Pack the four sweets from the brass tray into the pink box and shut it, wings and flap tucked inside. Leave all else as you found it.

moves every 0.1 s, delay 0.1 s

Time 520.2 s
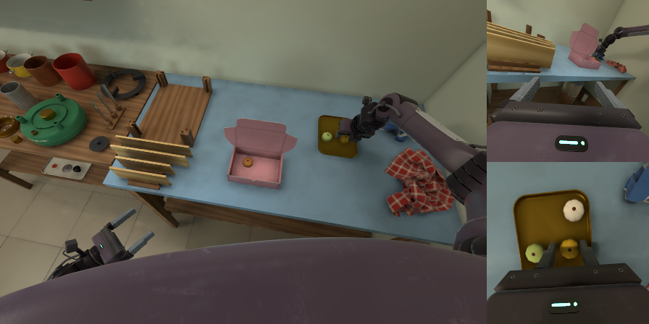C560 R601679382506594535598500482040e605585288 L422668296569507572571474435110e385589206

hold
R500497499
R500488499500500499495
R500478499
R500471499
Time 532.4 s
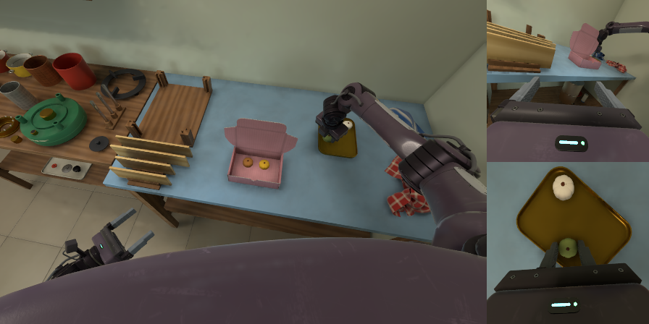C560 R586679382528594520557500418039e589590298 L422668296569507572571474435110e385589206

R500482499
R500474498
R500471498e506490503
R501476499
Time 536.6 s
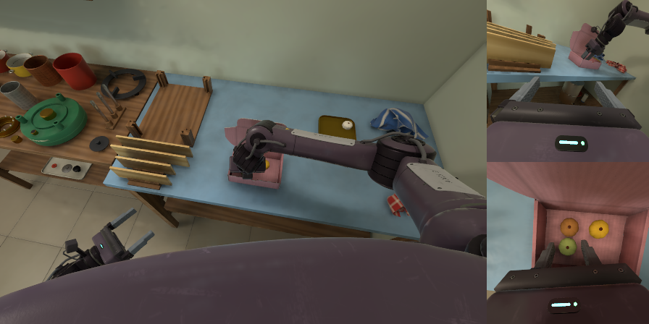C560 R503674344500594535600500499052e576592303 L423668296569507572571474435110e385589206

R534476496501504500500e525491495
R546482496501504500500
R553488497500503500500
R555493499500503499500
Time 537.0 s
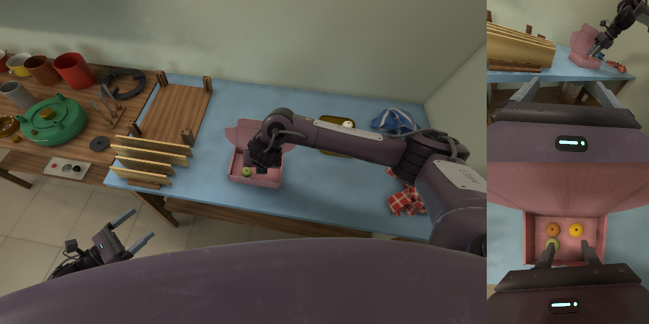C560 R519663343502593536600501493052e593586299 L423668296569507572571474435110e385589206

R554497503501503499500
R553499507501502500500e537480477
R553500510e533478477
R552501513500502500500e527481478
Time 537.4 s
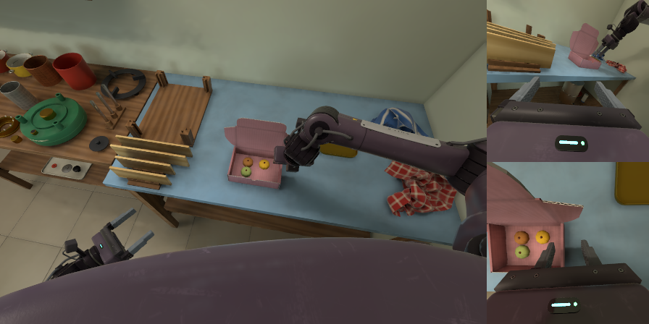C560 R543662345504593537599500490052e610578288 L422668296569507572571474435110e385589206

R551502517e521484481
R550503521501502500500e516486485
R548503524
R545503527501501500500
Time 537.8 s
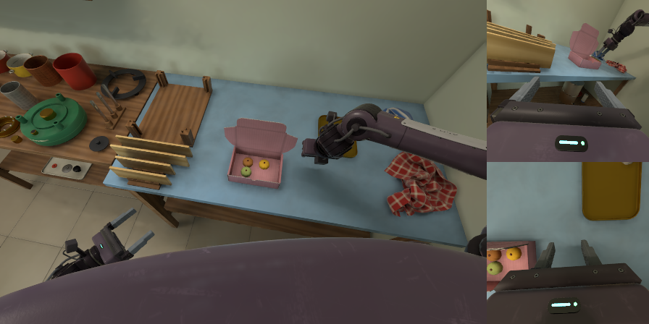C560 R565663354505593537599500487052e617572281 L422668296569507572571474435110e384589206

R543504530501502500500
R542504533
R540502536500501500500
R537502537501501500500
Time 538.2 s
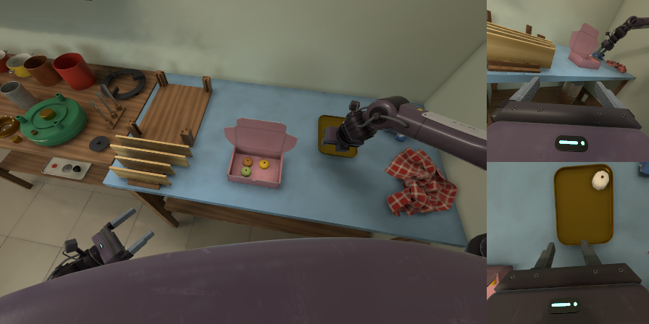C560 R582665366506592538599500485052e617571281 L422668296569507572571474435110e384589206

R535502538501502500500
R534501539
R532500540e475502529
R529500537501501499500
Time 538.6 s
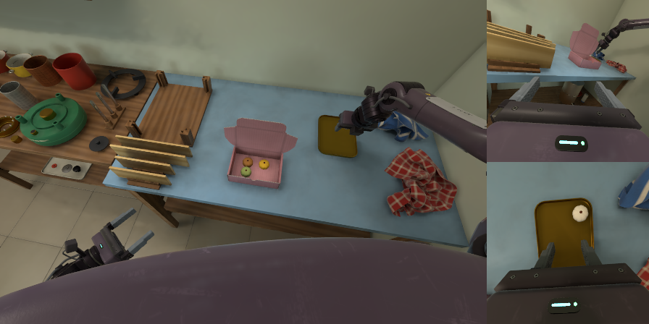C560 R598666383506592538599500483052e611574289 L422668296569507572571474435110e384589206

R521498528
R512499516
R506498506
hold
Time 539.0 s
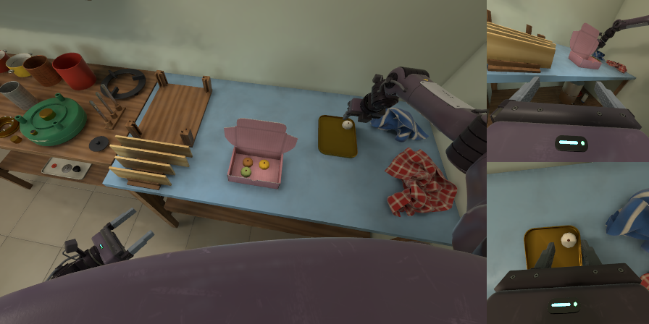C560 R608666396507592538598500483052e600574299 L422668295569507572571474435110e384589205

R500499498500501500500
hold
hold
hold
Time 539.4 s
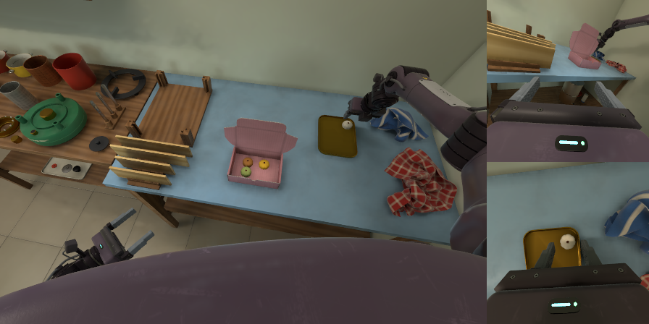C560 R609666397507592538598500482052e599574300 L422668296569507572571474435110e384589206

R500499499
R500502500
R500508501
R500514501
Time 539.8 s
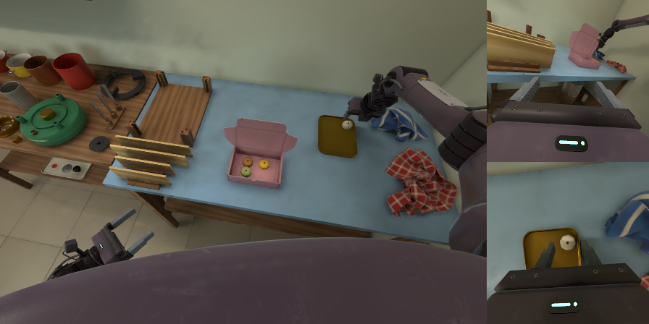C560 R609668397507592538598500482052e597575302 L422668296569507572571474435110e384589206

R500518502
R499517503
R499512502
R498505501
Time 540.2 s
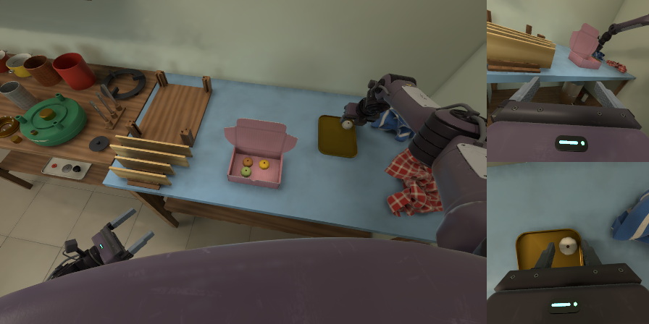C560 R609675399507592538598500482052e589578305 L422668296569507572571474435110e384589205

R495501499
R494499498
R493499498
R494505497
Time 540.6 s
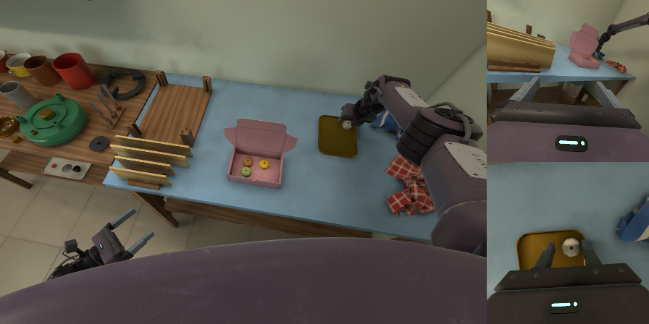C560 R607676399507592538598500482052e585579307 L422668295569507572571474435110e385589205

R500509495
R502504498e474503509
R502498500e482500506
R501497499e494500502
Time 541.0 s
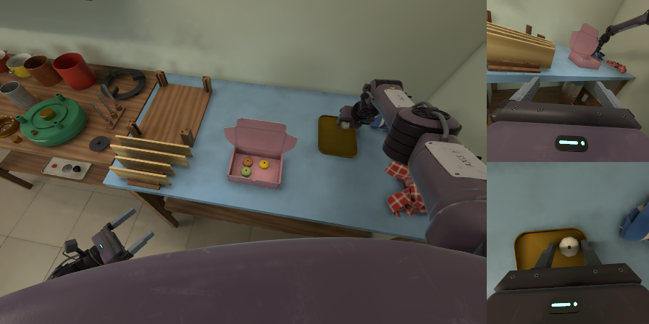C560 R607678400507592538598500482052e578581310 L422668296569507572571474435110e385589206

hold
R500499497500500500483
hold
hold
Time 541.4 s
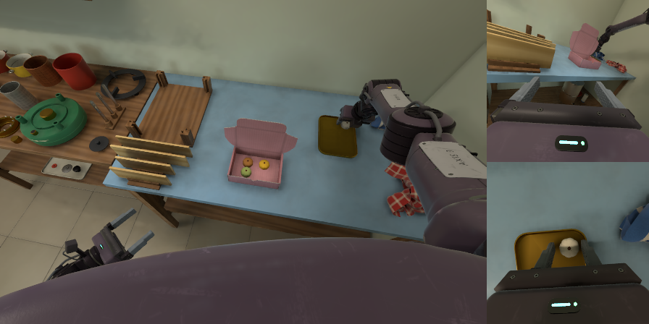C560 R607678400507592538598500482052e577581310 L422668295569507572571474435110e385589206

hold
hold
R500498497
hold
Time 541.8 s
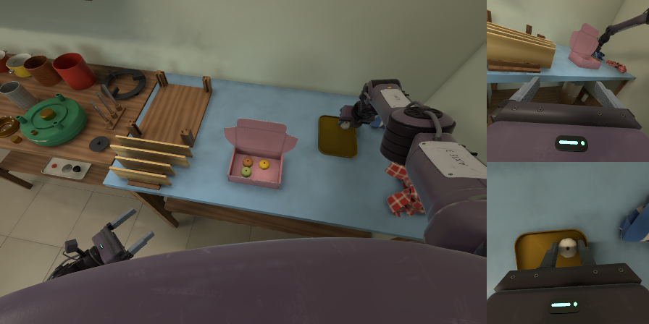C560 R607678400507592538598500482039e577581310 L422668295569507572571474435110e385589206

hold
R499498497500500500495
hold
R499498496e513498496
R500488497e533493490
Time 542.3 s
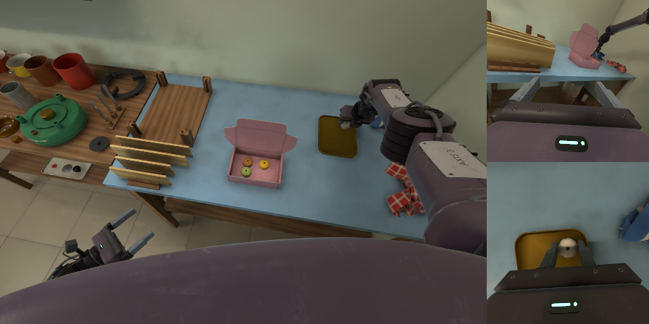C560 R607678399507592538598500482039e580580309 L422668295569507572571474435110e385589205

R501477498e537491487
R501470498e529489489
R499471498e520488491
R499481499e509491496
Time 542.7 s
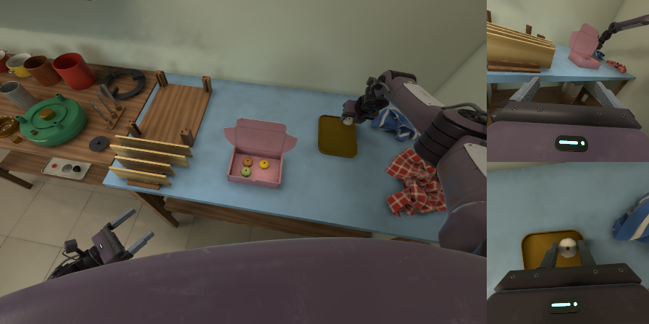C560 R607670399507592538598500482039e592577304 L422668295569507572571474435110e384589205

R499493498
hold
hold
hold
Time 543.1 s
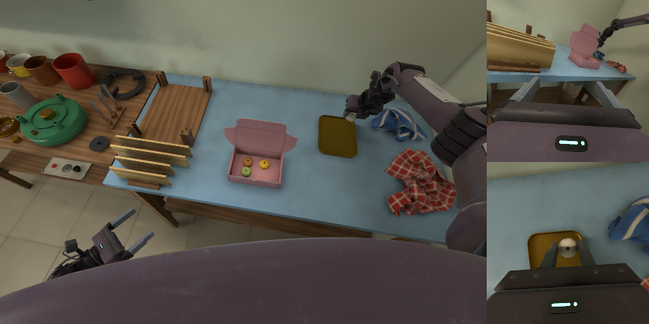C560 R607666399507592538598500482039e596574303 L422668296569507572571474435110e385589206

hold
R499499498
hold
hold
hold
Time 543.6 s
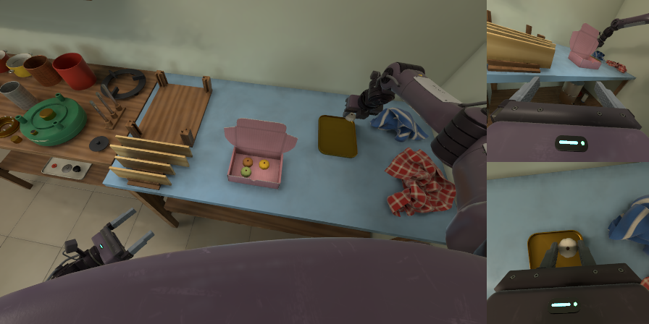C560 R607666399507592538598500482039e596574303 L422668295569507572571474435110e385589206

R495498493
R488497485
R481496473500499500500
R474495464500498501500
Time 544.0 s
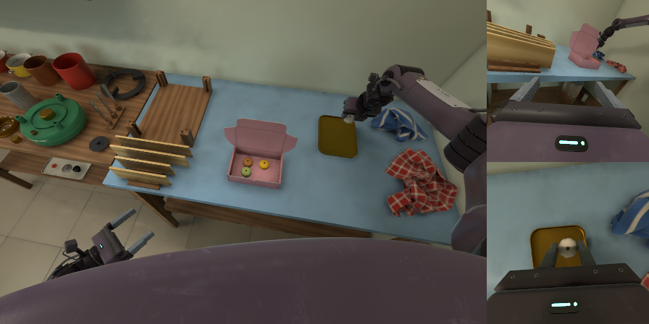C560 R603665395507592538598499482039e600574299 L422668295569507572571474435110e385589205

R470495459499498501500
R468495458499498500500
R466495459499497500500
R465495460
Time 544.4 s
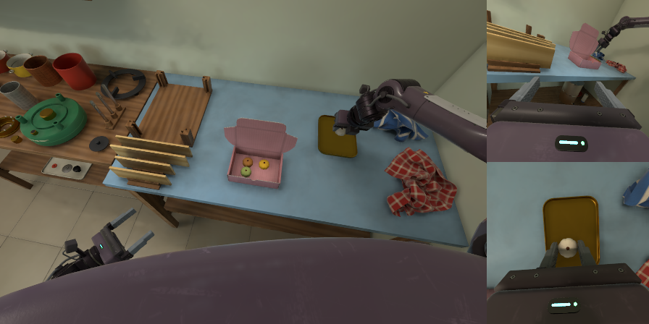C560 R590663377506592538599499485039e612573287 L422668296569507572571474435110e384589206

R464494462499498501500e508494490
R463494463499498501500
R462493465499498500500
R460494467499498500500
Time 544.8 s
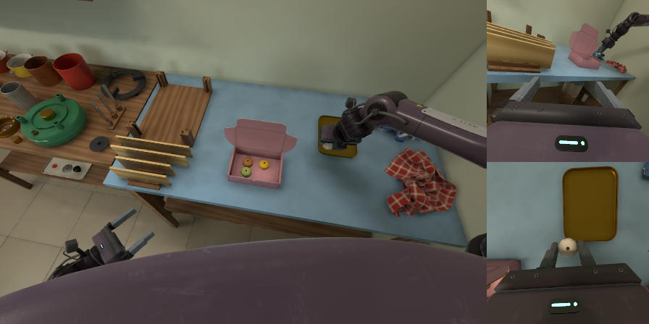C560 R573661361504593537599500488039e617571281 L422668296569507572571474435110e385589206

R457494470499498500500
R455494473499498500500
R454495477499498500500e485512517
R453496479499497500500e479513522
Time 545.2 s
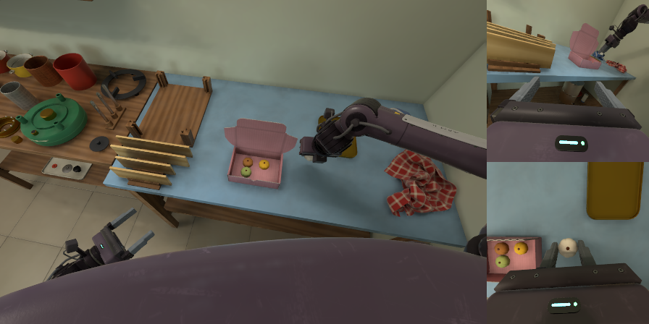C560 R551658347503593536600500492039e613575286 L422668296569507572571474435110e385589206

R451498483e473516525
R450502487499498500500
R451508491499497500500
R454514495499497500500
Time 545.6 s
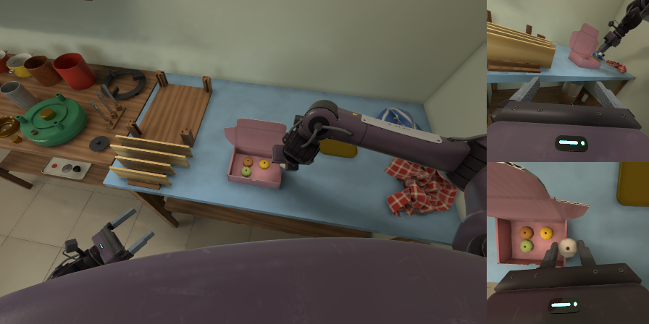C560 R529659342502594535600500496039e599583296 L422668296569507572571474435110e385589206

R465524497499497500500
R477532498500497501500
R490533499e492509499
R499530500500500501515e496505498
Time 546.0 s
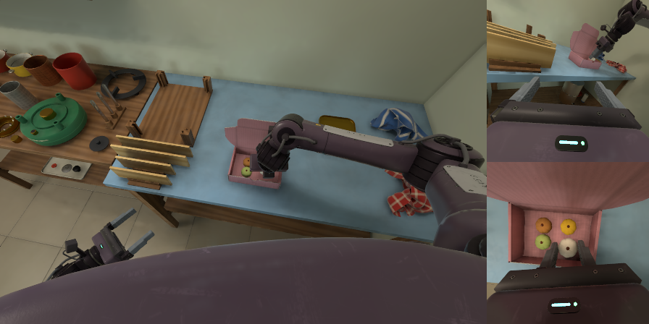C560 R518670341501594534600499499039e591589299 L423668296569507572571474435110e385589206

R502521500500500501513
R501512499
R501504499
R501501499
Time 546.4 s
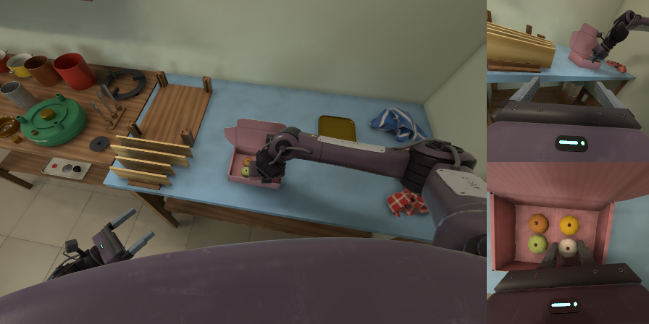C560 R518679341500594534600500499048e589591298 L422668296569507572571474435110e385589206

hold
hold
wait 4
R502499500
hold
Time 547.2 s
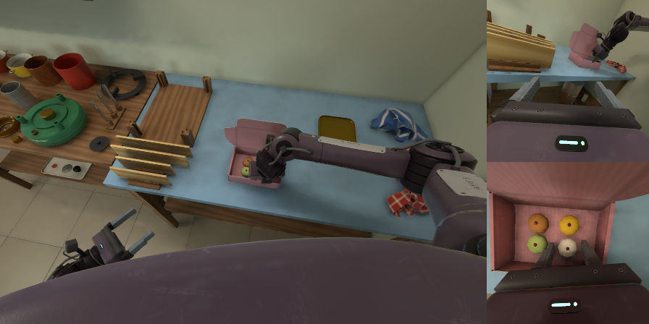C560 R518679341500594534600500499052e590591298 L423668296569507572571474435110e385589206

hold
hold
R501489497
R501476495
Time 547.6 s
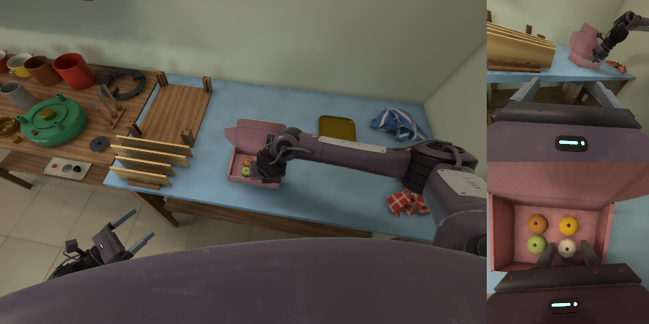C560 R518678341500594534600500499052e590591298 L422668296569507572571474435110e385589206

R501462493
R501454492e500490508
R501460493e497488510
R501471494e497488510
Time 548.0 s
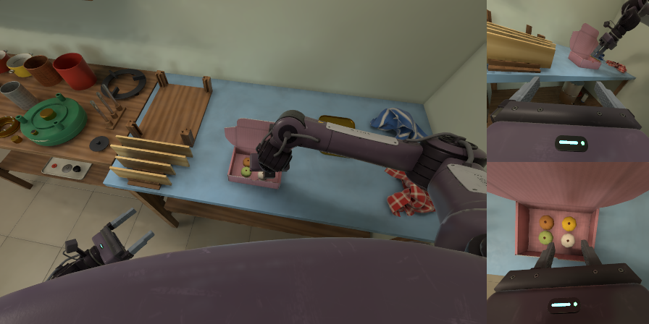C560 R518661339500594534600501499052e591588299 L422668296569507572571474435110e385589206

R501485497e497490508
R502495499e497497503
R501499499
hold
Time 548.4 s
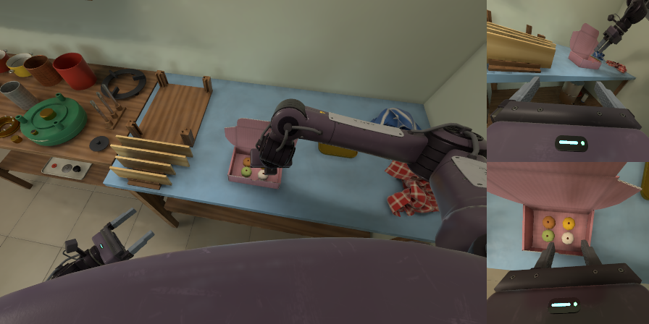C560 R518655338500594534600500499052e591584302 L423668296569507572571474435110e385589206

B500500499
B495504490
B486510474
B477516457
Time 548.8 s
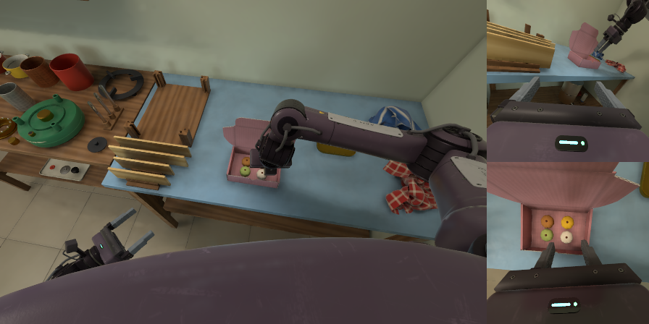C560 R518656337500594534600500499052e590584300 L422668295569507572571474435110e384589204

B471521446
B468524440
B469523441
B474519450
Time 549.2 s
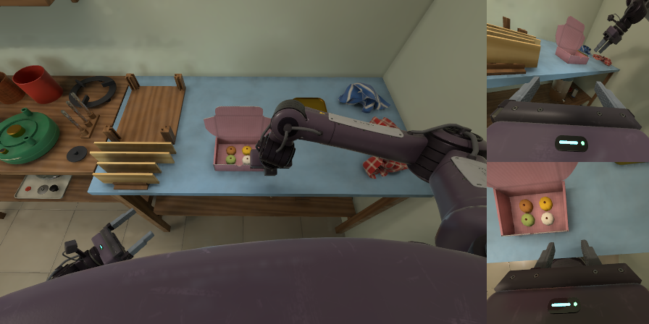C560 R518655338500594534600500499052e591585303 L422668296569507572571474435110e385589207

B481514464
B490507481
R502500501500500500500
hold
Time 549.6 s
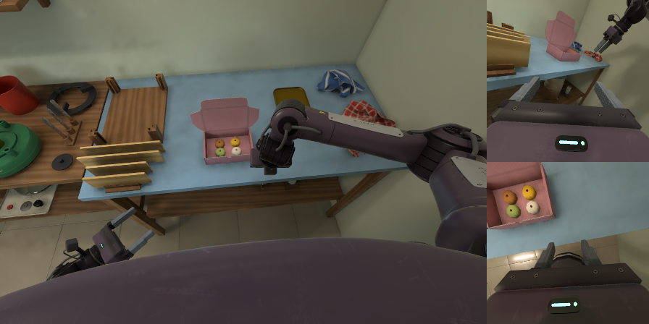C560 R518655338500594534600500499052e591585303 L423668297569507572571474435110e386589207

hold
hold
R500498497
hold
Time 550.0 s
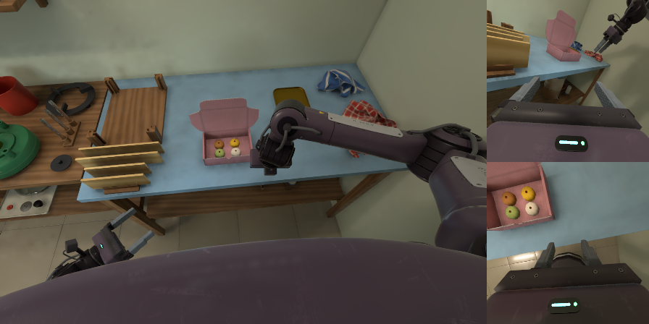C560 R518655337500594534600500499052e590585302 L422668296569507572571474435110e385589206

hold
hold
hold
L501499500499500500460
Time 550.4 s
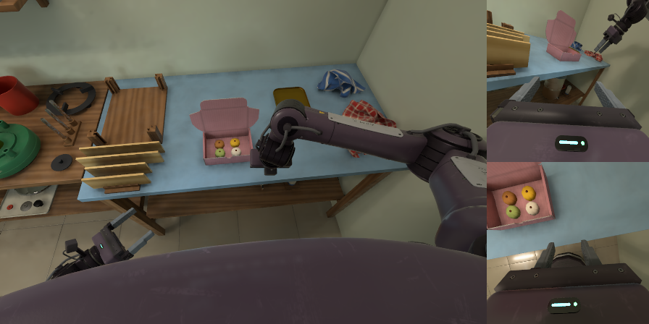C560 R518655338500594534600500499052e591584302 L422668296569507572571474435110e385589206

R501499502501497500500 L502495502497499498460
R501498506502493499500e505493501 L504491506493497496460
R502498512502488499500e508490501 L507485513485494492500
R502498517503483499500e512490498 L510480519479492488500
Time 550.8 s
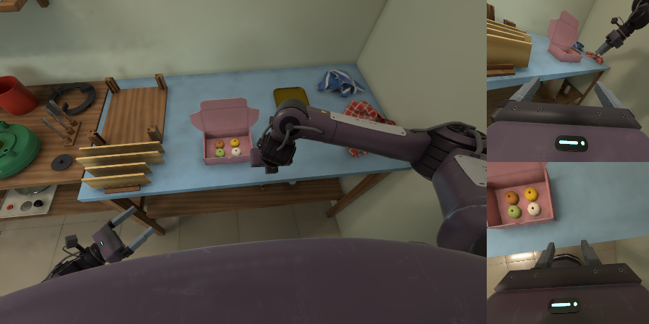C560 R518655340499593536600499507052e592583302 L424666298567510574572465440106e385587205

R503498521504481499500 L512477522477492486460
R502498521504480499504 L512477522476491485471
R501497521505479498500 L511478522476491484500
R502497521505479498500 L511479523476491484500
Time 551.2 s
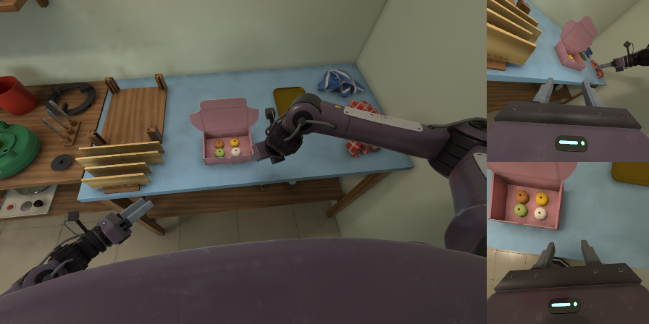C560 R518654350488591539592494539052e598578300 L429655309560525576565429473056e382580202

R502497521504479499500 L512481525475491485500
R502497521504479499500 L512483526475490485500
R502497521505479498500 L511484528476490485500
R501498520505479498500 L511486529476491485500
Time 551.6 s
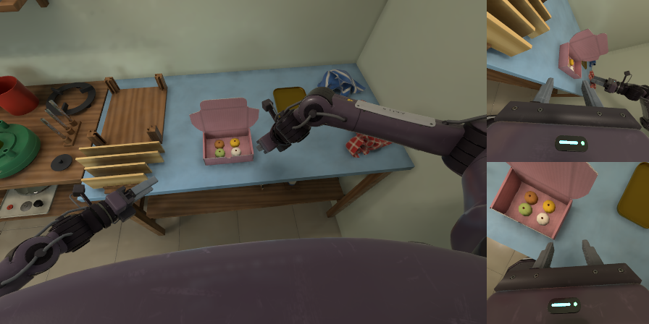C560 R519654359479589540577490563056e600576299 L433648320557538573549413508056e381580204

R501498520505480499500e501492503 L511489531475491486500
R502497520504480499500 L511492534474490487500e502524538
R502497519504480498500 L510495536474490489500e509531545
R501498517504481498500 L510497537475490490500
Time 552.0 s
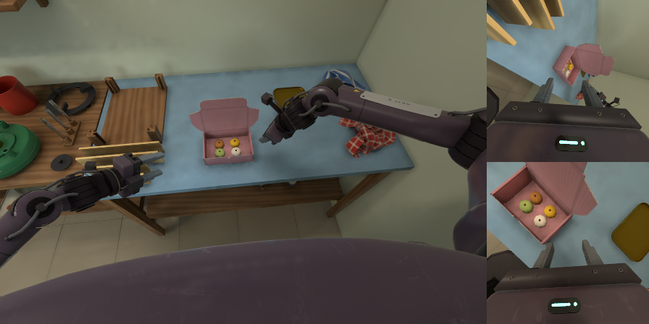C560 R520653369468587537550482585056e600572301 L438644337556555562524418552056e382592222

R502497517504481499500 L510500540476490492500
R502497517504481499500 L510502543477490494500
R502498518504481498500 L509504545477490496500
R502497519505480498500 L508506547477489499500
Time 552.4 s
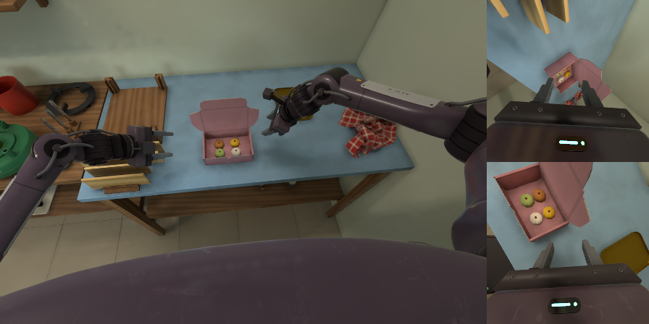C560 R520652376461586532526477594056e599570302 L442646353554568550508437578056e387599242

R502497519505480499500 L508507547480489502500
R502497517504481499500 L507507545482489504500
R502497513503485499500 L505506535486490504500
R501498508502490499500 L503503523492493504500
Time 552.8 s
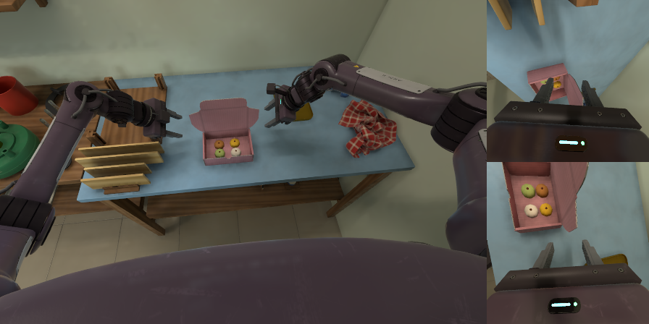C560 R521651385454585524495470595056e591568307 L445650375544583534493466594056e403594277

R500498503502495499500 L501502511496496503500
hold
R500499498500500500500 L499499499
hold
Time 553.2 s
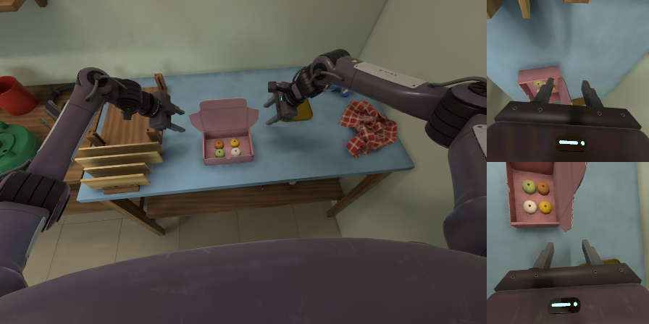C560 R521651386453585523490469595056e590567308 L445651378541586532491469595056e406592282

hold
R497501497 L504500498
R491502493 L509502495
R487503490 L514503493
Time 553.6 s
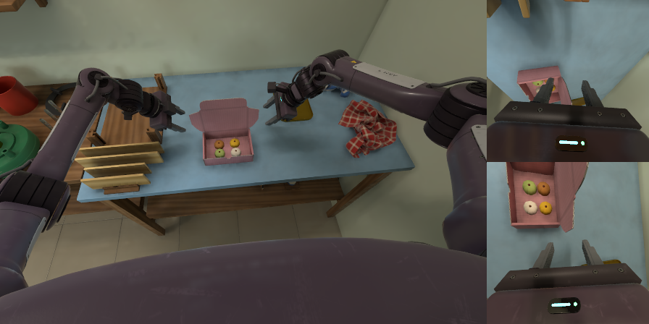C560 R520652386453585523490469595056e590567308 L447651378541586532491469595056e406592282

R485504489 L516503492
R486503489 L515503492
R489502491500500499460 L512503494500499500460
R494501495500499500460 L507502496500499500460
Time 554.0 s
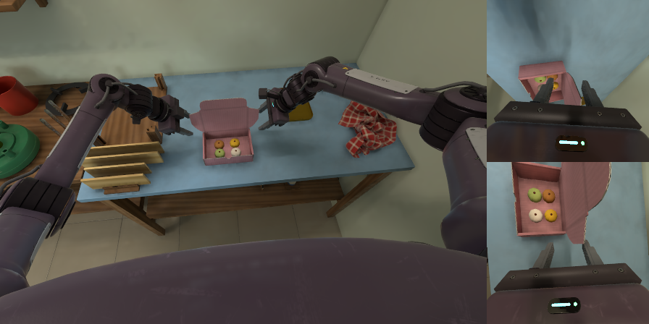C560 R513654382454586523490469595056e589569308 L453653375541586532490469595056e408596280

R498501497500499500460 L503500497500500500460
R500500498500500500460 L501499498500500500460
R500499498500500500461 L500499499500500500462
hold
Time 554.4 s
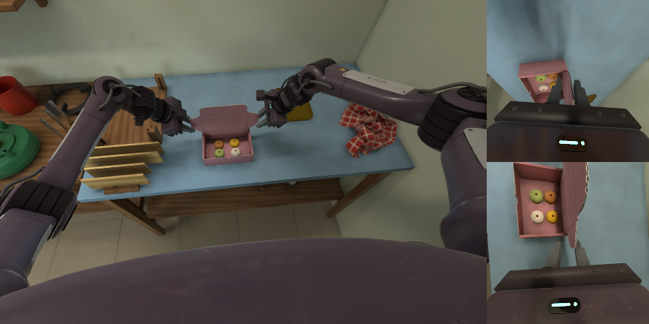C560 R512654381453586523490469595016e589570308 L454654375540586532490469595016e408596280

hold
R500499499
hold
R500499499500502501500 L500499498501498499500
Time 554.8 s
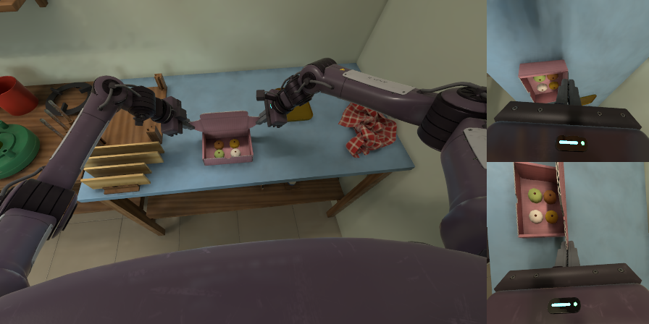C560 R512654381454586522489469595001e588570308 L454654375541586532490469595001e408596280

R500499498500506502500 L500499497501495498500
R500500495500511504500 L501499495501490497500
R500501493500517505500e511507491 L502500493501483495500
R500502491499521506500e511509490 L502501492501479493500
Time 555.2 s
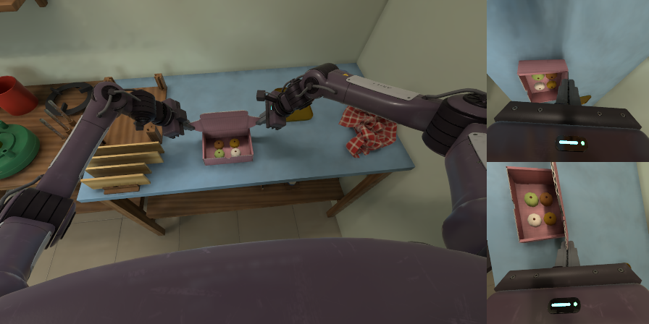C560 R513654380454583530507470595001e593572305 L454654373539583539473469591001e406600274

R499502491499522507500e510511489 L503502492501478492500
R498502492499522508500 L504502493501477492500
R497502493499523508500 L504501494501477493500
R496501493500523507500 L505501494501477493500
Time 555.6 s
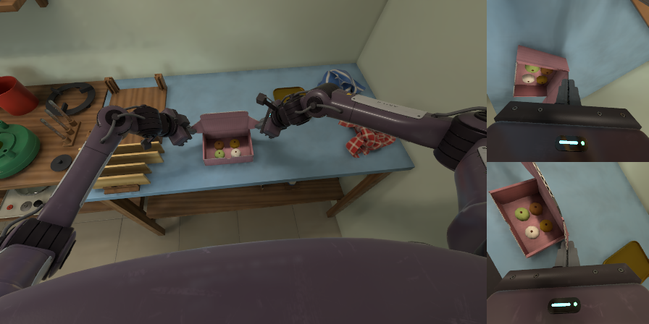C560 R512655377457579543538473588001e597575301 L456655371533579551444473578001e406606265

R496501493500522507500 L506502494502478492500
R495501494499522508500 L506502494502478492500
R494501494499522508500 L506501495501477493500
R494501494499522507500e492512499 L507501496501478493500
